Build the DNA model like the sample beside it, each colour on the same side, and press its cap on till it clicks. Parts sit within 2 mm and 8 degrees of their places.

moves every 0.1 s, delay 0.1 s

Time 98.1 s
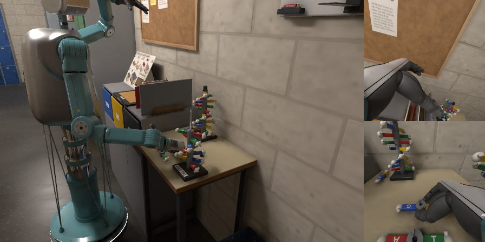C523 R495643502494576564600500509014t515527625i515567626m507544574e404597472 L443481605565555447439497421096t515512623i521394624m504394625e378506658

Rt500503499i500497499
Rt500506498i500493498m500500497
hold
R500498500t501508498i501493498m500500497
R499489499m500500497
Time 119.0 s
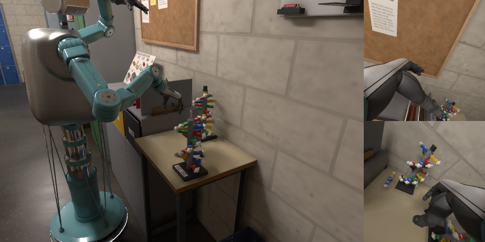C523 R492599521498600504597500526032t515515624i515579626m506544574e438566447 L443481605565555448439497421096t515512623i521394624m504394625e378506658

R502510521494482497500
R502510520494482497500
R502510520494483497500
R503510520494483496500
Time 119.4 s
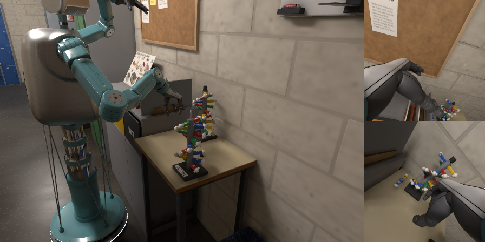C523 R493603529503600495586500550032t515515624i515579626m506544574e441568453 L443481605565555448439497421096t515512623i521394624m504394625e378506658

R503510520495482496500
R502510519495482496500
R502510518495483496500
R503510519496483495500
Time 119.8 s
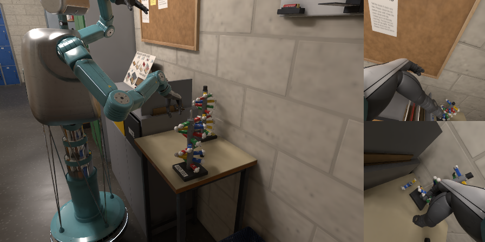C523 R494608537511599488571500571032t515515624i515579626m506544574e444570459 L443481605565555448439497421096t515512623i521394624m504394625e378506658

R504511519496482494500
R504511518496482494500
R504510518496483494500
R504511518497483494500
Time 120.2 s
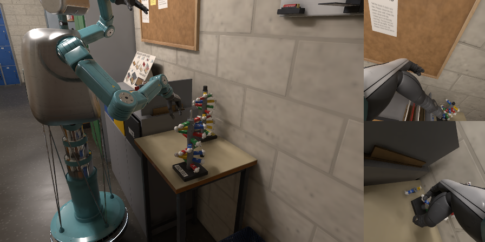C523 R496612545523596487550500587032t515515624i515579626m506544574e446571464 L443481605565555448439497421096t515512623i521394624m504394625e378506658

R504511518498482494500
R505511517498482494500
R505511517498483493500
R505512517499483493500
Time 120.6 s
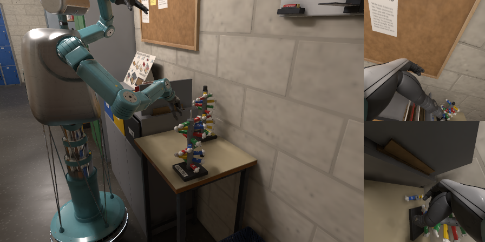C523 R499617553535593491525500597032t515515624i515579626m506544574e448571468 L443481605565555448439497421096t515512623i521394624m504394625e378506658

R506512516499482493500
R506512515499482493500
R507512515500482493500
R507512515500483493500
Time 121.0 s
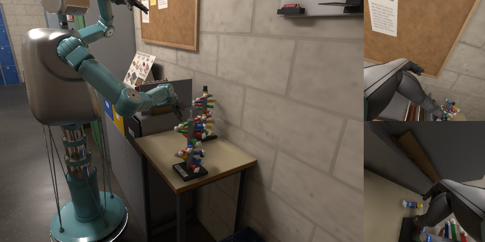C523 R502622560546589501499500600032t515515624i515579626m506544574e450571472 L443481605565555447439497421096t515512623i521394624m504394625e378506658

R508513515500483493500
R509514515501484494500
R510516515501486495500
R511516512501491497500
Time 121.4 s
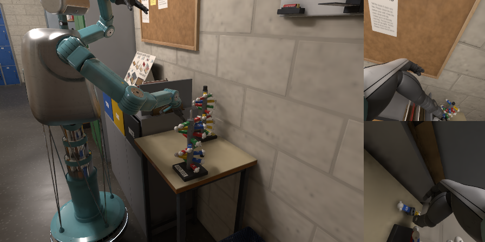C523 R506628567552585512476500597032t515515624i515579626m506544574e453570479 L443481605565555448439497421096t515512623i521394624m504394625e378506658

R510515510
R506509505500499499500
R502503502
hold
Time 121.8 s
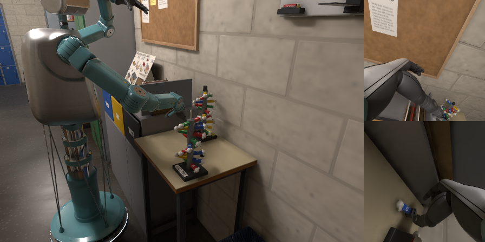C523 R509632570553584515473500596032t515515624i515579626m506544574e454571484 L443481605565555447439497421096t515512623i521394624m504394625e378506658

hold
R506510501t501503501i500497500
R513520502500501500500t501505501i500495500
R514521504t500505500i500495500
R512518503t500505500i500494500
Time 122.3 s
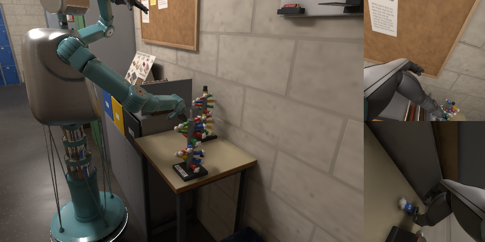C523 R512637570553584514474500596027t515518625i515576626m506544574e453573490 L443481605565555447439497421096t515512623i521394624m504394625e378506658

R508513502t500505500i500494500
R504509502t500504500i500494500
R502504501t500505500i500494500
Rt500505500i500494500
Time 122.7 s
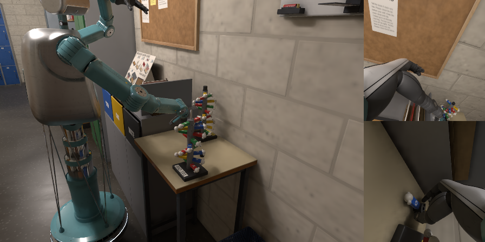C523 R515642571553584514474500596019t516523625i516570626m506544574e452574495 L443481605565555447439497421096t515512623i521394624m504394625e378506658

Rt500505500i500494500
Rt500505500i500494500
Rt500503499i500496499
R500499500t500507498i501493498m500500498
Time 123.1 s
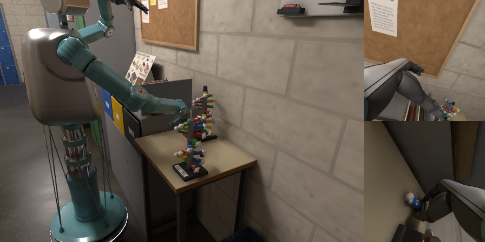C523 R515642571553584514474500597013t516526625i515565626m506544574e452574495 L443481605565555447439497421096t515512623i521394624m504394625e378506658

R499490498500498500500m500500497
R496480495500495500500t500509498i501492498
R488474487500490500500m500500497
R479475478500485500500m500500497
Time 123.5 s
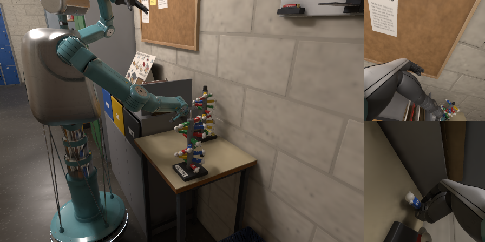C523 R513635569552584518467500594013t515527624i516565626m506544571e454572488 L443481605565555447439497421096t515512623i521394624m504394625e378506658

R473482471500483500500
R469491468500483501500m500500497e494493459
R468501467500483501500e492495464
R469509468500482500500m500500497
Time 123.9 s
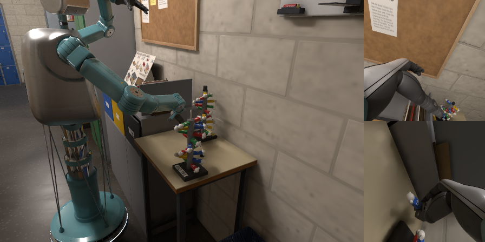C523 R500631556546584530445500583013t515527624i516565626m506544567e451569470 L443481605565555447439497421096t515512623i521394624m504394625e378506658

R473514472500484500500
R479518478500487501500
R486520486500492501500
R493519492500496500500
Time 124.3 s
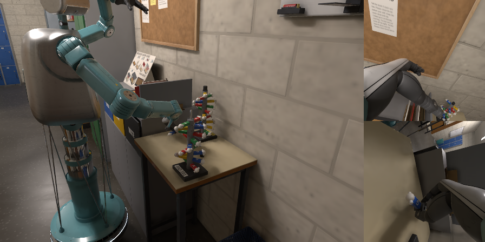C523 R491638547539584538430500571013t515527624i516565626m506544565e447571464 L443481605565555447439497421096t515512623i521394624m504394625e378506658

R497514497
R499510500
hold
hold
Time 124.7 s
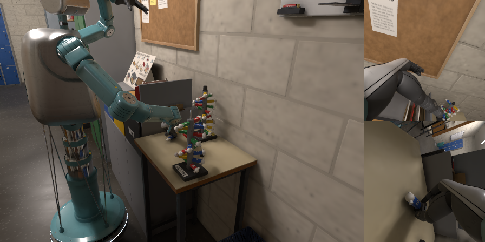C523 R490642546539584539429500570013t515527624i516565626m506544565e446573466 L443481605565555447439497421096t515512623i521394624m504394625e378506658

R500500499
hold
R500500500
hold
Rt501504499i500496499
R500499500t501500500i500499500
Rt500499500i500501500
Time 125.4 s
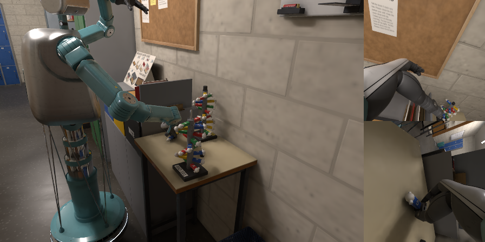C523 R490642546539584538429500570014t515526625i515565626m506544565e446573466 L443481605565555447439497421096t515512623i521394624m504394625e378506658

R500499500t499498500i500502500
Rt499498500i500502500
Rt500497500i500503500
R499498500499502501500t500493500i500509500m500500502
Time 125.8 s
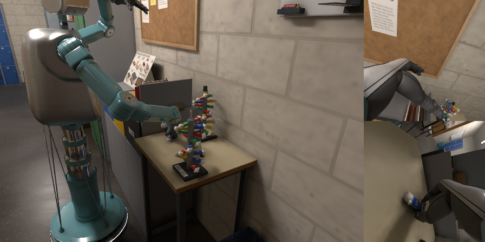C523 R490642546539584538429500570017t515524625i515567626m506544565e446572465 L443481605565555447439497421096t515512623i521394624m504394625e378506658

R498495499499505501500t500489500i500512500m500501504
R498493499498509503500t500492500m500500506
R498494499496513505500m500500506
R499495500496516506500m500499505
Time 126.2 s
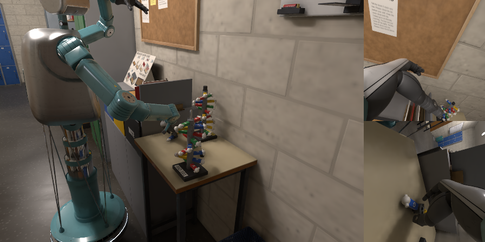C523 R489640545539587530439500579032t515515625i515579626m506544571e446570463 L443481605565555447439497421096t515512623i521394624m504394625e378506658

R499496501496518506500
R500496501496518506500
R500497501497518507500e504493497
R499497500498518507500
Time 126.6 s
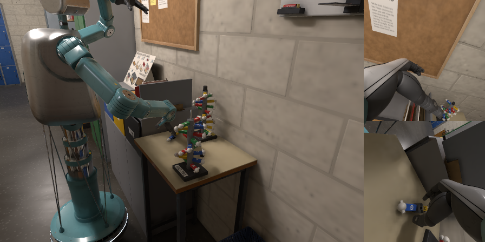C523 R489638545537592515461501592032t515514625i515579626m506543574e448568461 L443481605565555447439497421096t515512623i521394624m504394625e378506658

R500497500498518507500
R500497500498517508500
R500497501499517508500
R501498500499518508500
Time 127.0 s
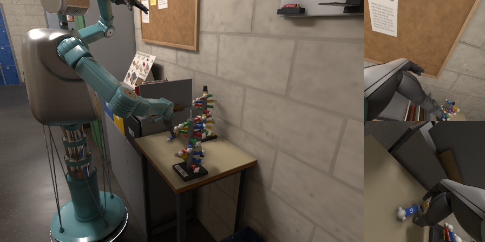C523 R489637545530595504486500599032t515514625i515579626m506543574e448567461 L443481605565555447439497421096t515512623i521394624m504394625e378506658

R500498500500518508500
R500498500500518507500
R500497499500518507500
R500497499501518507500
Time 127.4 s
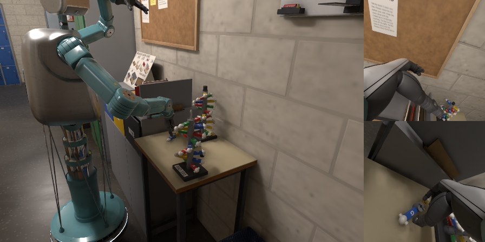C523 R489636544519598497512501599032t515514625i515579626m506543574e447569461 L443481605565555447439497421096t515512623i521394624m504394625e378506658

R501498499502518508500
R501498499502518507500
R500498499503517507500
R500497499503517507500
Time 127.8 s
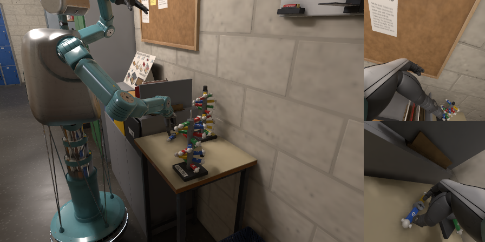C523 R488635544508600497538500593032t515514625i515579626m506543574e445571460 L443481605565555447439497421096t515512623i521394624m504394625e378506658

R501498498503518507500
R501498498504518506500
R500498498504517506500
R500498498505517506500
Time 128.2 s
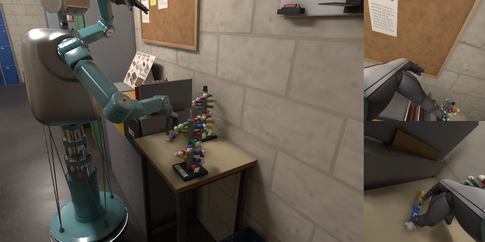C523 R488634543497600502560500580032t515514625i515579626m506543574e442573460 L443481605565555447439497421096t515512623i521394624m504394625e378506658

R500498498505518505500
R500498498505518505500
R500498498505518505500
R500498497506517504500
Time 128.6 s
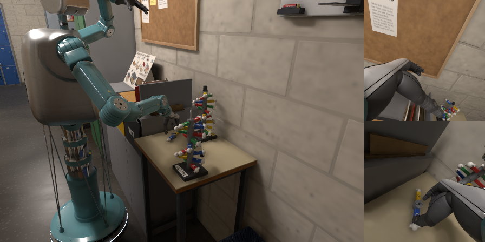C523 R488633543491599511579500561032t515514625i515579626m506543574e438576459 L443481605565555447439497421096t515512623i521394624m504394625e378506658

R499498497506517504500
R499499497506518503500
R499499498507518503500
R499498498507517503500
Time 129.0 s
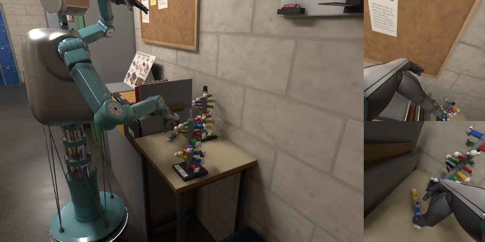C523 R488633542490597523592500538032t515514625i515579626m506543574e432580459 L443481605565555447439497421096t515512623i521394624m504394625e378506658

R500498497507517502500
R499499497507518501500
R499499497507518501500
R499499497507517501500
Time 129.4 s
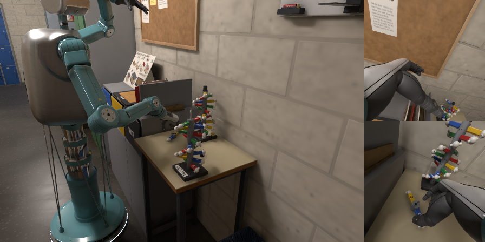C523 R488632541495594535599500513032t515514625i515579626m506543574e425585459 L443481605565555447439497421096t515512623i521394624m504394625e378506658

R499499497507517500500
R498499497507518500500
R498499497507518499500e479512509
R498500497507517499500
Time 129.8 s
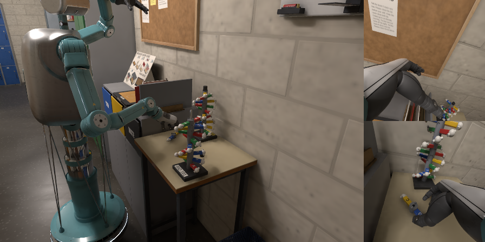C523 R487631540506589545599500487032t515514625i515579626m506543574e416591463 L443481605565555447439497421096t515512623i521394624m504394625e378506658

R498501497507517498500
R499501498507517498500
R499501499506515498500
R499502500504512498500
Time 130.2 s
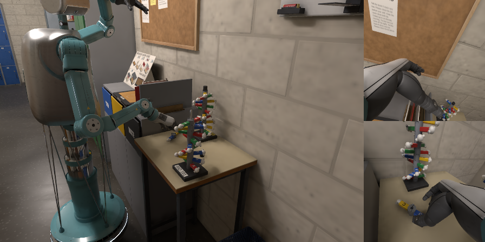C523 R487631539519584551593500464032t515514625i515579626m506543574e406596469 L443481605565555447439497421096t515512623i521394624m504394625e378506658

R500504501503509498500
R500504501502506499500
hold
hold
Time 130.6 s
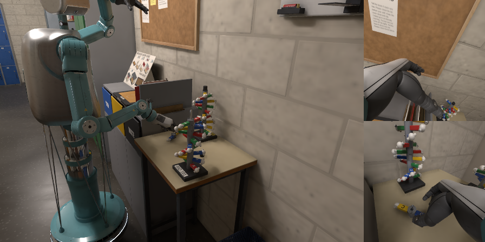C523 R488632540526582551589500455032t515514625i515579626m506543574e403598473 L443481605565555447439497421096t515512623i521394624m504394625e378506658

hold
R504510506t500503500i500497500
R507520511t500506500i500494500
R508521513
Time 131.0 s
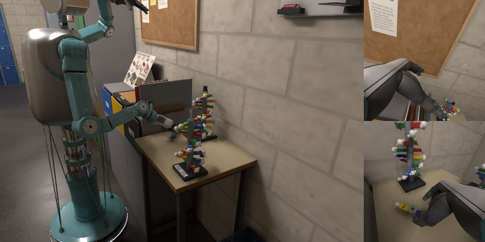C523 R489637542525582551589500455029t515516625i515577626m506543574e403598476 L443481605565555447439497421096t515512623i521394624m504394625e378506658

R506517511t500505500i500493500
R504513508t500505500i500493500
R503508505i500493500
R501504503t500505500i500492500
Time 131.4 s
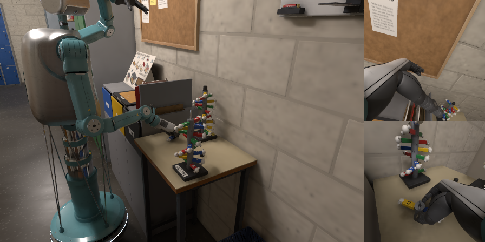C523 R491642546525582551589500455019t515522625i516569626m506543574e405599480 L443481605565555447439497421096t515512623i521394624m504394625e378506658

Rt500505500i500492500
Rt500505499i500492499
Rt500502500i500495499
Rt500506498i501493497m500500499
